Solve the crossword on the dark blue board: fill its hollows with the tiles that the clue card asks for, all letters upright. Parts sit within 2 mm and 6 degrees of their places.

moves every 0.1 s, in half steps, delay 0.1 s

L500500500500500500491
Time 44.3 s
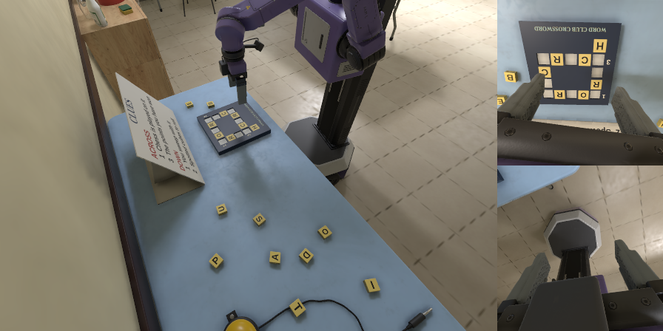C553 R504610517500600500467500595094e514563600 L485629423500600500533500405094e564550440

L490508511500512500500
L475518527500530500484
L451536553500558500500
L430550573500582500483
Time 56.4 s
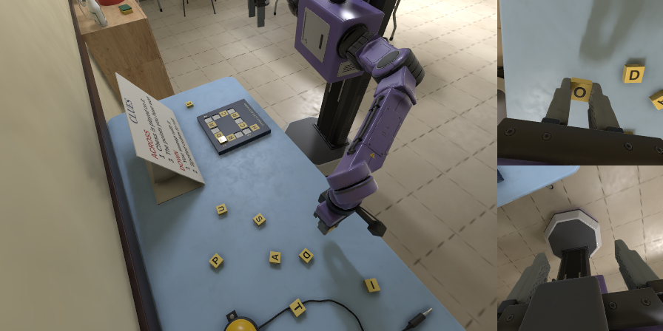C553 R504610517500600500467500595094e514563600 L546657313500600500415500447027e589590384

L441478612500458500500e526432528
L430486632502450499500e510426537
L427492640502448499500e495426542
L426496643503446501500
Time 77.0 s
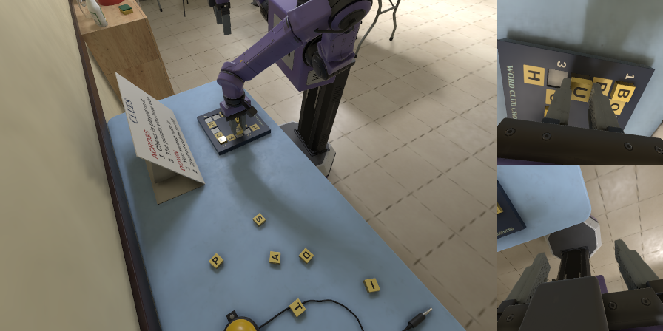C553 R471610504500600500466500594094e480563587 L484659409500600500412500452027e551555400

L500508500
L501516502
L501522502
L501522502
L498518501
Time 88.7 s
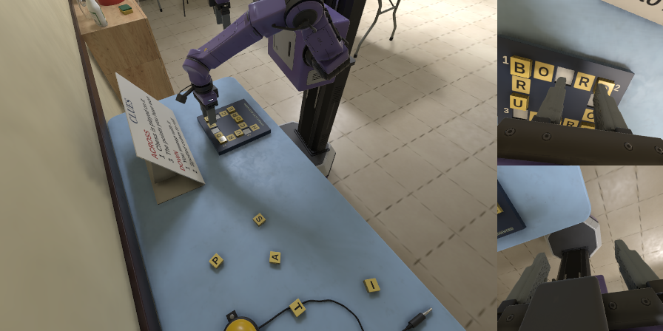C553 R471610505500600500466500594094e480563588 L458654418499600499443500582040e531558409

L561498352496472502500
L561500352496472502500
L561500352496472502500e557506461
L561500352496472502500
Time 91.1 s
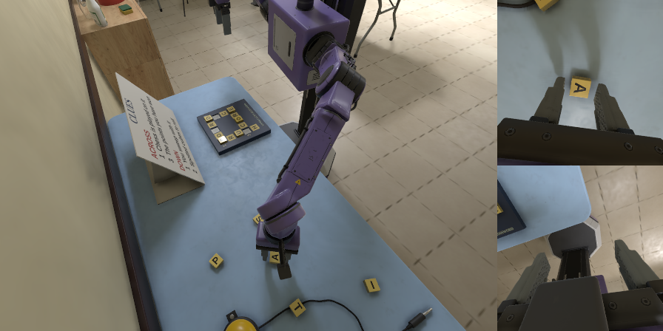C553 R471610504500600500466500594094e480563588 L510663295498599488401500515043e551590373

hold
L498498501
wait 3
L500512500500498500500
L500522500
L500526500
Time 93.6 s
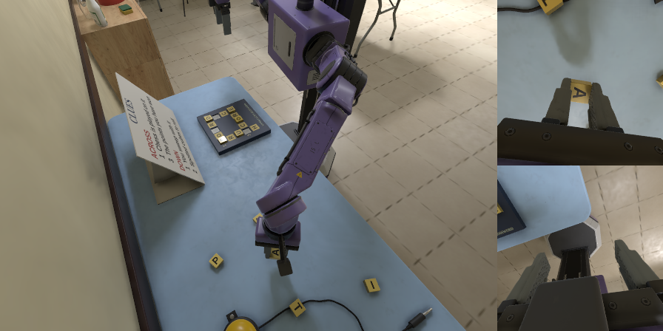C553 R471610505500600500466500594094e480563587 L510657295498599488401500514027e552588374

hold
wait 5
L492488521500496500500
L482478548500492500500
L464474586500486500500
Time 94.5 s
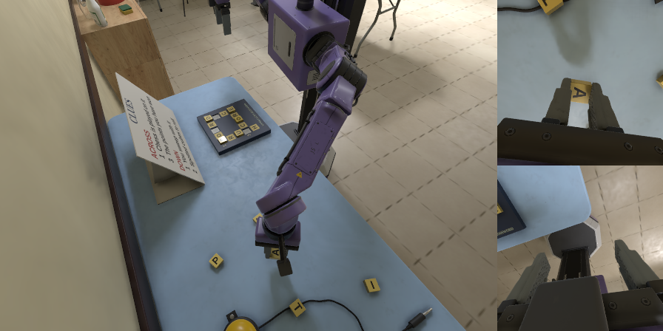C553 R471610504500600500466500594094e480563588 L510657296498599488401500513027e552587374

L454478617500482500500
L446486638502480499500
L445492645502478499500
L443494646502478499500
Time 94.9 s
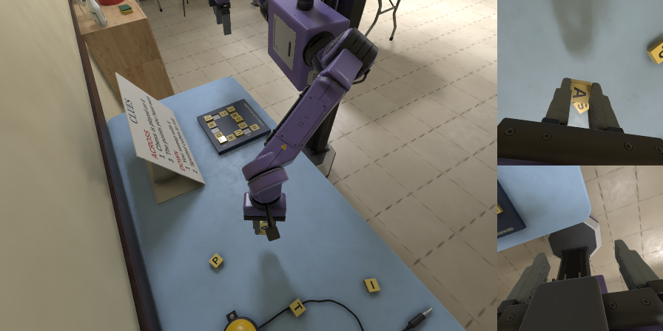C553 R471610504500600500466500594094e480563587 L502653313499599487400500504027e555573381

L441496647502478499500
L440494650502478499500
L440496650502478499500
L440496650502478499500
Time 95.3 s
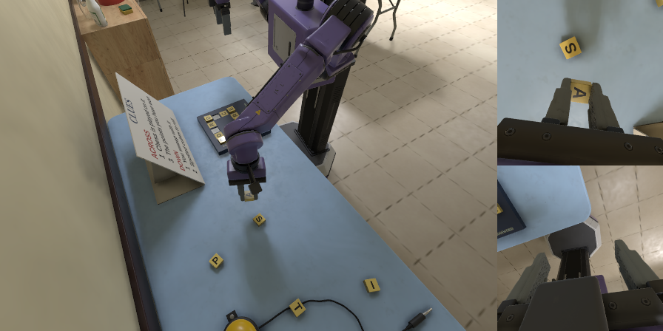C553 R471610504500600500466500594094e480563587 L492652338501599487400500491027e550561393

L439496648502478499500
L439496648503478501500
L440496650503478501500
L440498650503478501500
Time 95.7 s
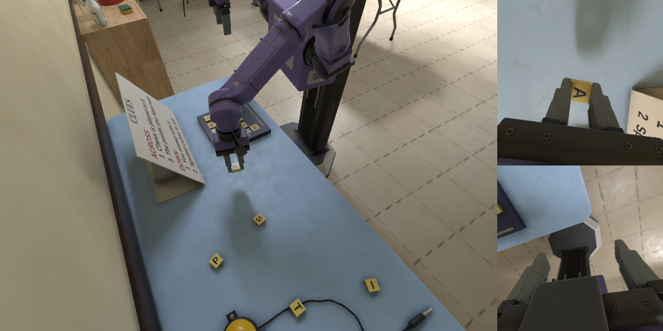C553 R471610504500600500466500594094e480563587 L482651363503599487403500477027e543554406

L438496651500478500500
L438498651502478499500
L438500651502478499500
L440510645503478501500
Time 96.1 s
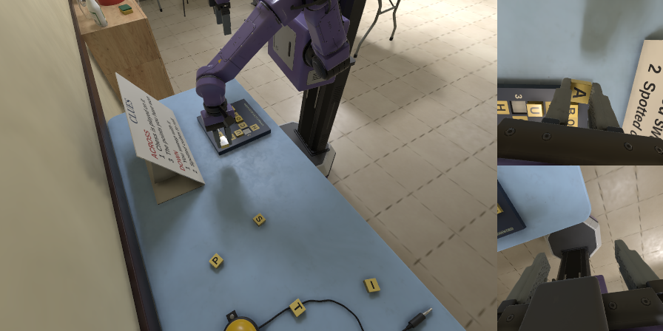C553 R471610504500600500466500594094e480563587 L472651388505599488407500465027e535550420

L446520634503480501500
L460534601503486501500
L473542567
L487538530
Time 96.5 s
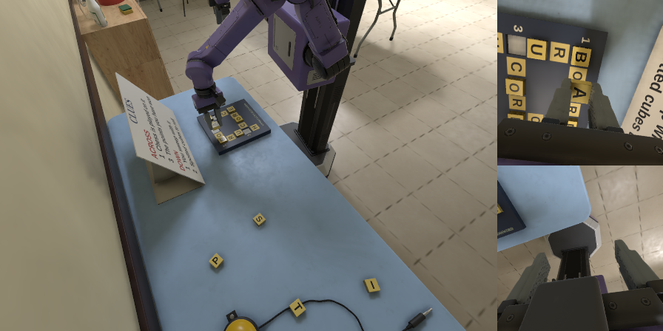C553 R471610505500600500466500594094e480563587 L463653411506599489411500453027e527552432

L494526511500500500500
hold
hold
hold
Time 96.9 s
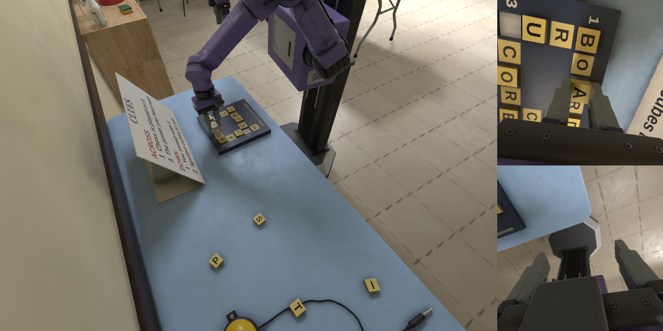C553 R471610504500600500466500594094e480563587 L461659415506599489412501453027e523554434

hold
hold
L500508500
L501514502
L503522501500498500500
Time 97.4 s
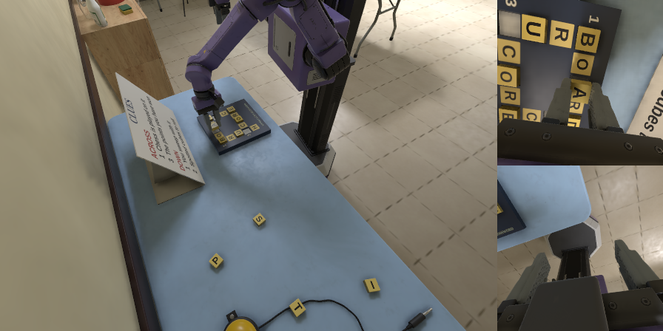C553 R471610504500600500466500594094e480563588 L461659415506599489412500453027e523554434

L503520501
L503518501
L500514500
hold
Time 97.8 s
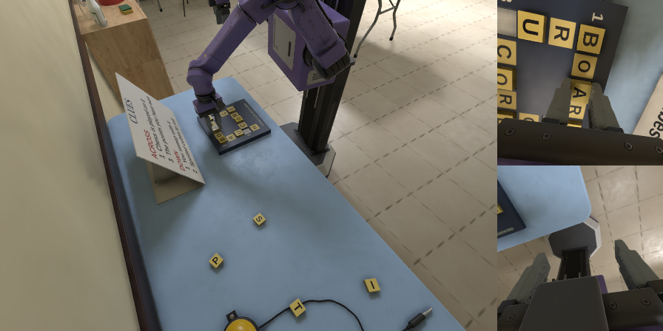C553 R471610504500600500466500594094e480563588 L461663415506599489412500452027e522555434

hold
hold
L500500500500500500513
hold
hold
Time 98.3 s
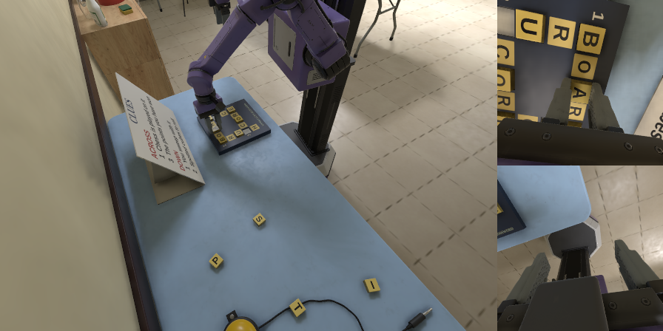C553 R471610504500600500466500594094e480563588 L461663415506599489412500452032e521556433

hold
L500496500
L502478499
L506458493500502500500
L525448469500504500500
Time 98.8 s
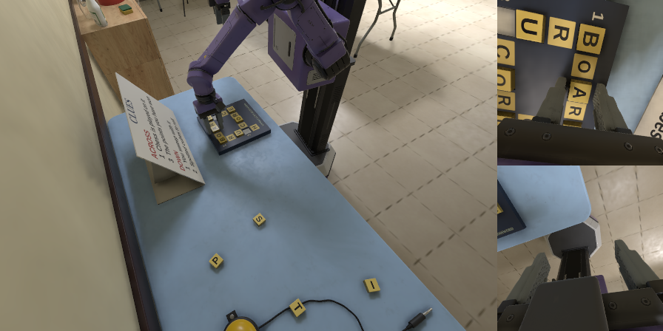C553 R471610504500600500466500594094e480563587 L461663415506599489412500452040e522555433

L547452439498506501500
L572468406497508499500
L584482385497508499500
L594494377497510497500
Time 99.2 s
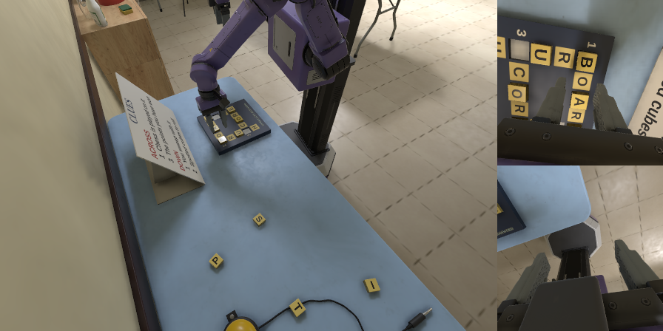C553 R471610505500600500466500594094e480563588 L468654407506599488411500455040e530550430

L597498373497510497503e560488449
L597500373497510497500e559492451
L598500373497510497500
L597500373497510497500
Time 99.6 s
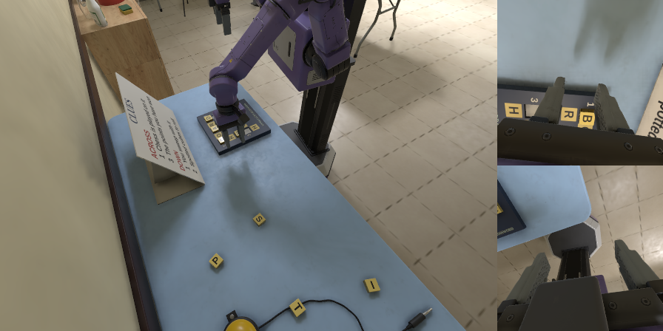C553 R471610504500600500466500594094e480563588 L484654385506599487408500460043e541548420

L598500373495510498500
L596498372495510498500
L598498371495510498500e541508464
L596500372497510497500e514508478
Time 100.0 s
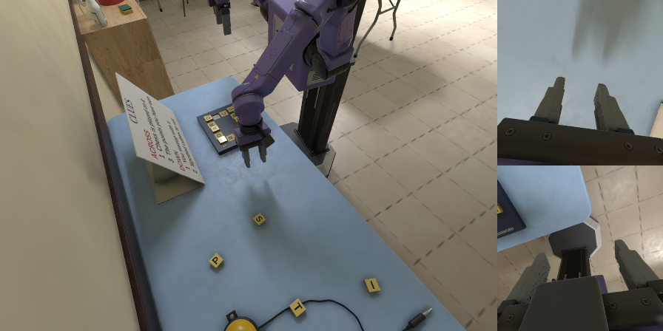C553 R471610504500600500466500594094e480563588 L501654364506599485406500466043e552548411

L598500371495510498500e492508488
L596498372495508498500e482512484
L598496371495508498500e480516476
L598496371495510498500e480524465
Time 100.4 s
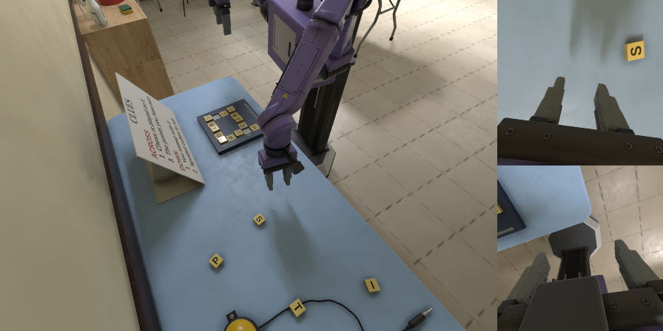C553 R471610504500600500466500594094e480563588 L518654342505598483404500471043e554550407

L597498369495510498500e488530455
L597498369494510501500e503538444
L597496369494510501500
L597496369494510501500
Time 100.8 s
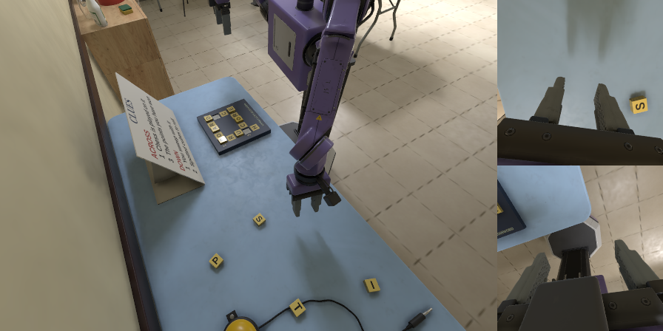C553 R471610504500600500466500594094e480563588 L534654321505598481403501477043e553555399

L598498371495510498500
L598500371495510498500
L596502372495510498500
L591514376495510498500
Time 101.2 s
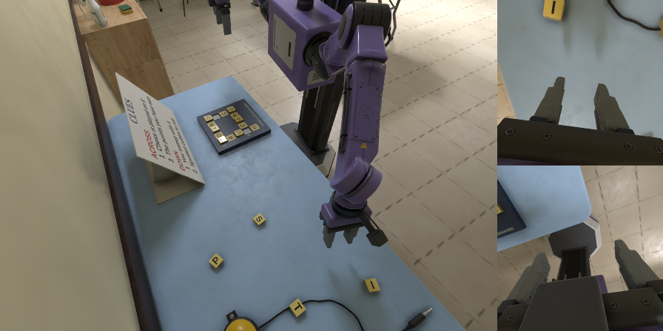C553 R471610504500600500466500594094e480563588 L551654299504598479402500483043e562566386

L583530386495508498500
L562546418
L539548450496502500500
L516534477
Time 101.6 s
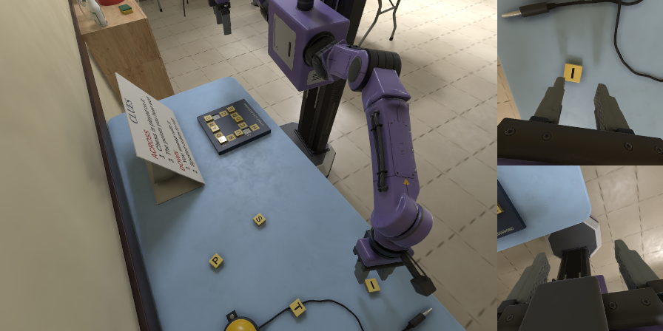C553 R471610504500600500466500594094e480563588 L566658280503597478401500488043e569585374

hold
hold
hold
hold
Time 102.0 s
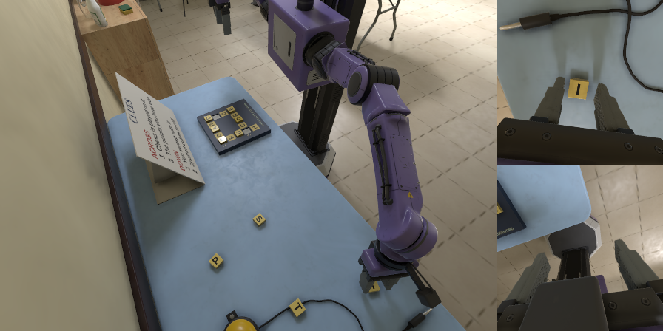C553 R471610504500600500466500594094e480563588 L568663277503597476401500488043e570590372

hold
L503510501500498500500
L504520500
L504526500500496500500
L502520499500498500500
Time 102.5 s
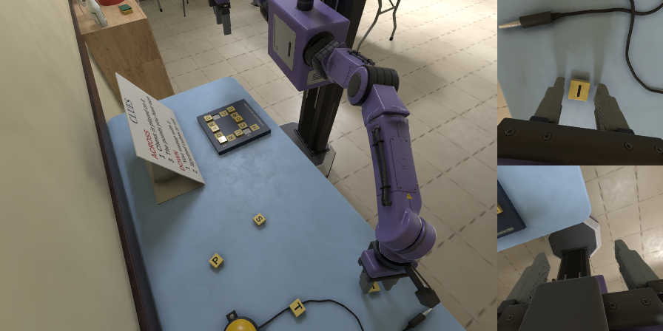C553 R471610504500600500466500594094e480563587 L568665277503597476401500487043e570591372

hold
hold
hold
L500500500500500500460
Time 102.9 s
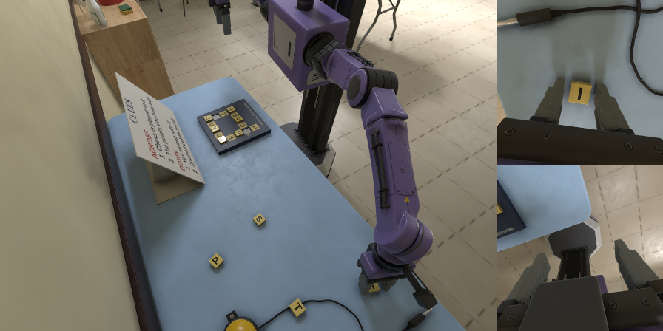C553 R471610504500600500466500594094e480563587 L569666277504597476401500487043e570592372

L500500500500500500460
L500500500500500500473
hold
L500496500
L500482500
L500464500
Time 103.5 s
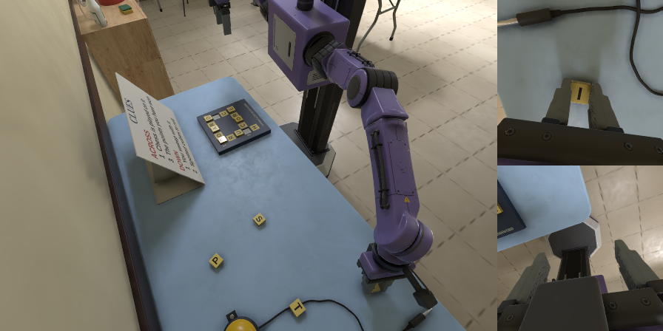C553 R471610504500600500466500594094e480563587 L569666277504597476401500487027e570592372

L500448500
L501442502
L501458502
L500478500
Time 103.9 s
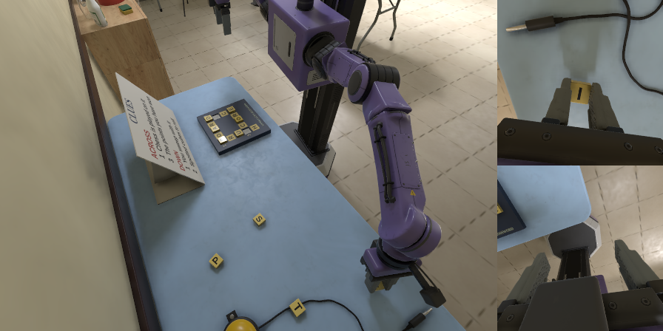C553 R471610504500600500466500594094e480563587 L569659277503597476401500487027e570589373

hold
hold
hold
L486488522500492500500
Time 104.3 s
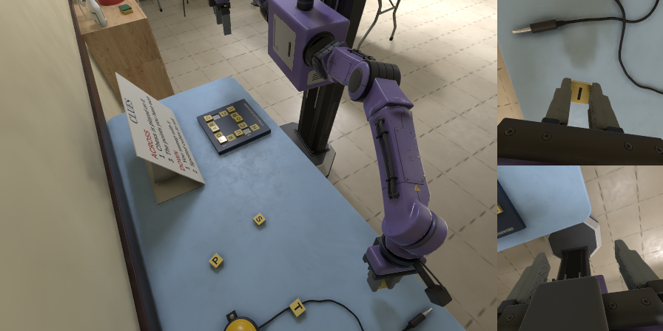C553 R471610504500600500466500594094e480563587 L568657277504597476401500487027e570588373

L470478544500482500500
L444474580500470500500e455392555
L429478611500462500500
L418488629502456499500
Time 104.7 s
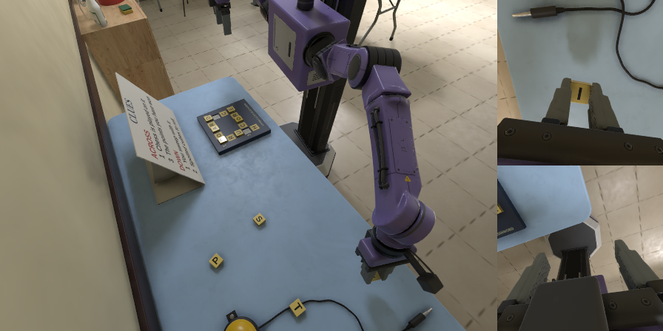C553 R471610504500600500466500594094e480563587 L564654283505597476402500478027e567579377

L415492637503452501500
L413496638503452501500
L411498639503452501500
L410498637503452501500e407456595
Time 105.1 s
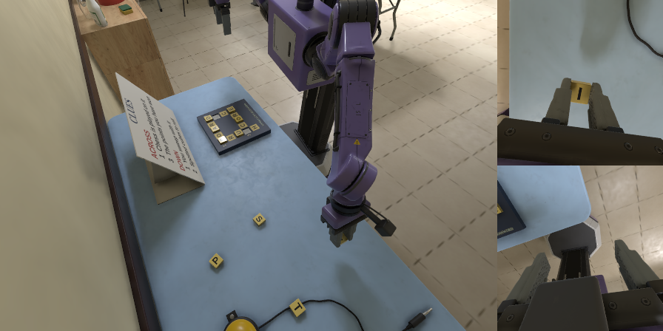C553 R471610504500600500466500594094e480563587 L550652305511597478412500453027e553561392

L408498638503452501500
L408498638503452501500
L406498638503452501500
L406498638503452501500
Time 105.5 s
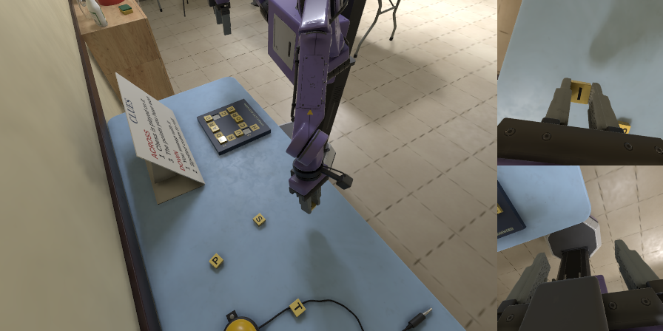C553 R471610504500600500466500594094e480563587 L534652328517597482429499430027e538554409

L406498638504452500500
L406498638504452500500e447504603
L406496638503452501500e454510604
L406496638503452501500
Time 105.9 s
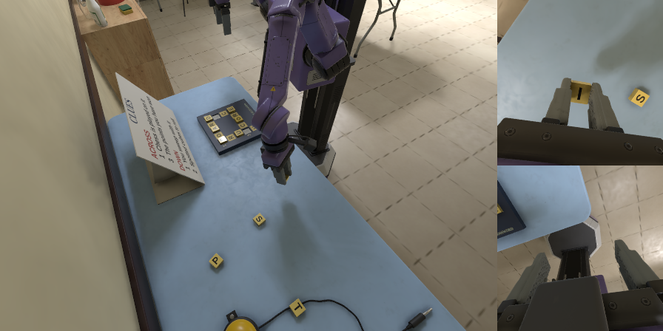C553 R471610504500600500466500594094e480563587 L518651352521597488452499412027e527553427

L407498640503452501500e490502579
L407498640503452501500e511490550
L407498640503452501500e529480524
L405496639503452503500e532478503
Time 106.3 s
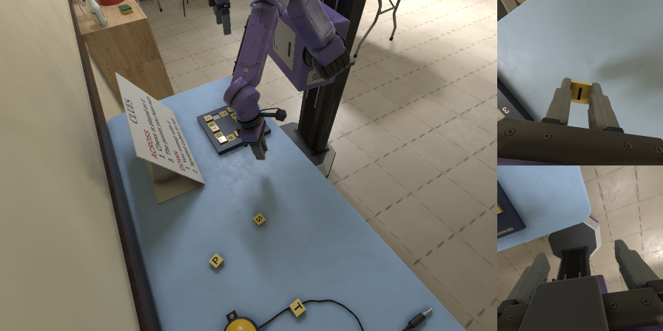C553 R471610505500600500466500594094e480563587 L503651375523597494479499402027e523554442

L403496640503452503500e527484492
L403496640503452503500e517490488
L403494640503452501500e507496486
L403494640503452501500e495502485
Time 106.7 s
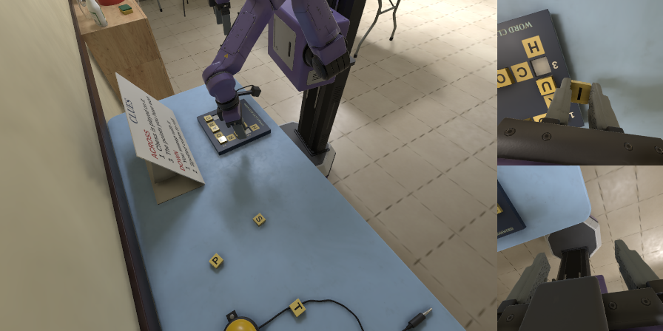C553 R471610504500600500466500594094e480563587 L487650399523597501508499400027e528551443

L403496640503452501500e485508485
L406506637503454503500e474516485
L412518627502458504500e466524487
L434532598502470504500e464526483
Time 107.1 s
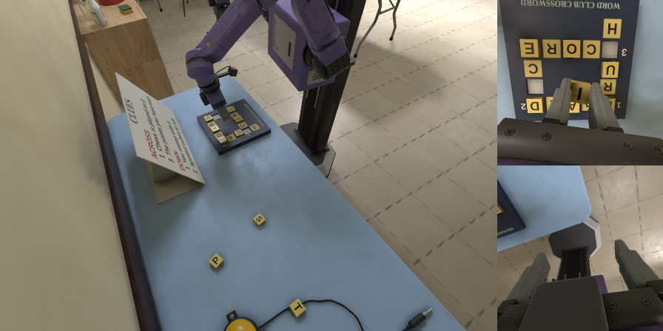C553 R471610504500600500466500594094e480563587 L471650422522597507536499407027e526552442

L456540564e467524480
L478534530e476516480
L490522511503500501500
hold
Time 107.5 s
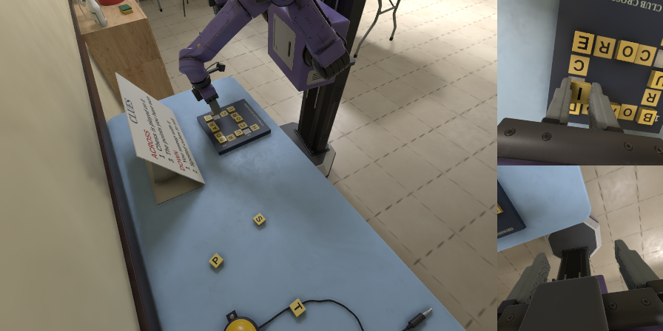C553 R471610505500600500466500594094e480563587 L462656435520597510548499412027e520556439

hold
hold
hold
L499504503501500497500
L499506503503498497500
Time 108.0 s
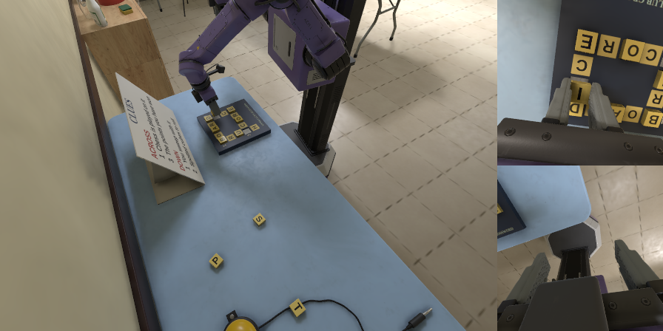C553 R471610504500600500466500594094e480563588 L461657435520597510547500412027e519557438

hold
hold
L500500500
hold
hold
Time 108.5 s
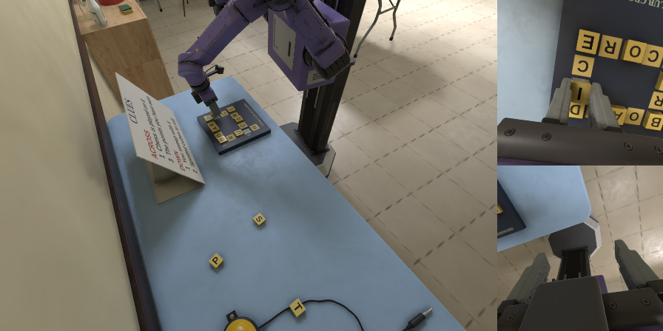C553 R471610504500600500466500594094e480563588 L461658435521597512548500412027e518558438

L500508500
L501518502
L503522501499502498500
L502522499
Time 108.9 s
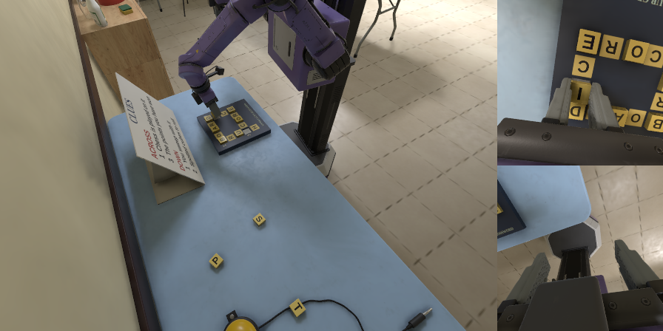C553 R471610504500600500466500594094e480563588 L461660436522597512548500412027e517558438

L500518500
L500514500
L500508500
hold
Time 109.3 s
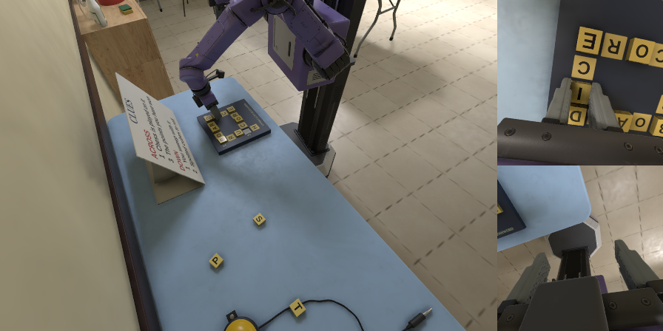C553 R471610504500600500466500594094e480563588 L461663435522597511547500412027e516559438

hold
hold
L500504500500500500513
hold
hold
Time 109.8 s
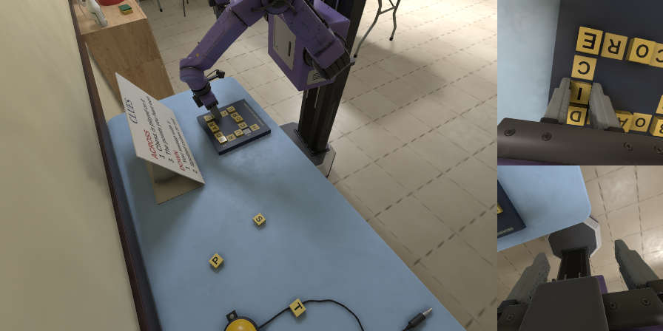C553 R471610505500600500466500594094e480563588 L461663435522597511547500412040e516559438

hold
L502490499
L501468497500498500500
L507452477
L517448446497496503500
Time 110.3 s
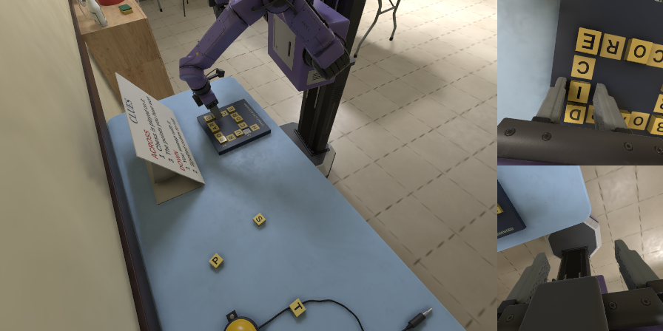C553 R471610504500600500466500594094e480563588 L461660435522597512548500412040e517559438

L533460406496496506500
L541476376497494508500
L548488358497492508503
L549496351496492506500
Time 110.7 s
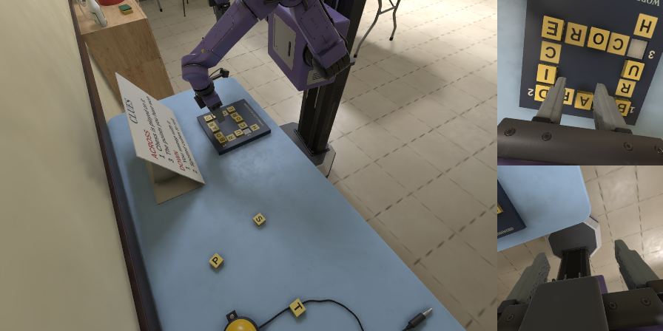C553 R471610504500600500466500594094e480563588 L468654416517598511551501414043e525553430

L551500350494492507500
L551500350494494507500
L551500350493492508500
L550500348493492508500
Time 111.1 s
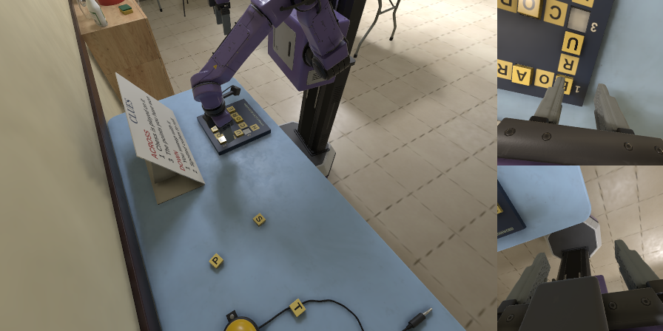C553 R471610504500600500466500594094e480563588 L476653394513599509554501416043e530552422

L550500348493492508500
L550500348493494508500
L552500347494494507500
L550500348494492507500
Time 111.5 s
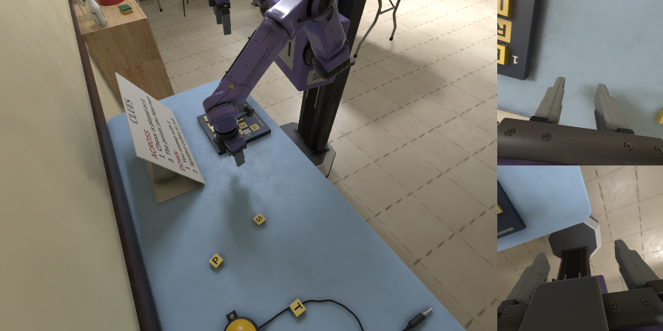C553 R471610504500600500466500594094e480563588 L485653368508600506558501418043e535554411

L551500345492492506500
L549502346492492506500
L549512351492492506500
L547526361493492508500
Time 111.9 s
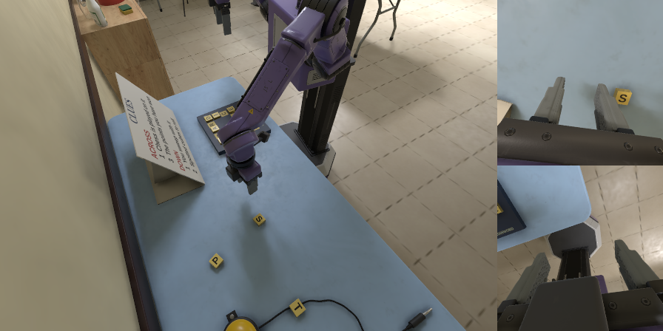C553 R471610504500600500466500594094e480563588 L494654342504600503562500421043e539560399

L539542386
L525552423495496504500
L511546460
hold
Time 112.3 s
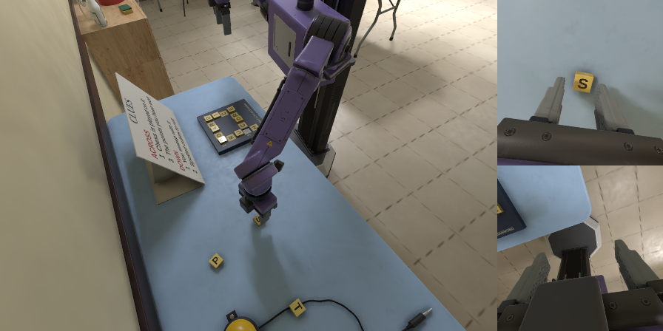C553 R471610504500600500466500594094e480563588 L500661324501600501564501423043e542570388

hold
L498500501
hold
hold
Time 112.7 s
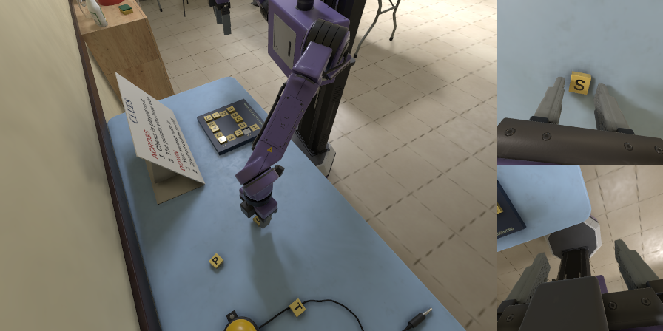C553 R471610504500600500466500594094e480563588 L500663323500600500564500423043e541572386

L501510502498502501500
L502520504500504500500
L502524505500504500500
L501518502
L500510500
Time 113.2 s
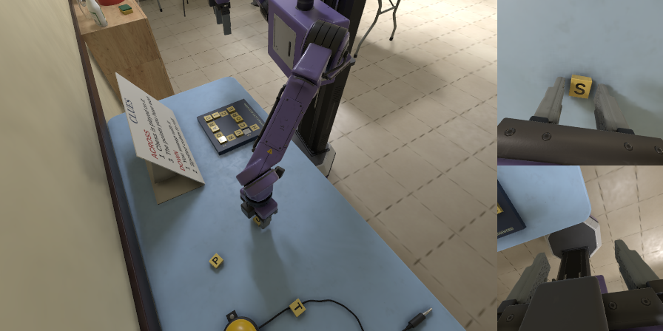C553 R471610504500600500466500594094e480563588 L500666323500600500563500422043e541572386

hold
hold
L500500500500500500460
L500500500500500500460
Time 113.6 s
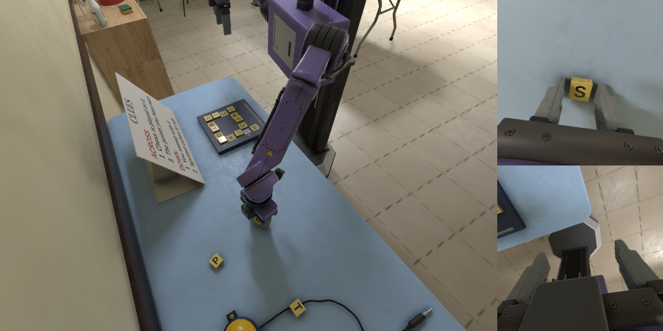C553 R471610504500600500466500594094e480563588 L500667323500600500563500422043e541573386

L500500500500500500466
hold
L501496502
L501482502
L500464500
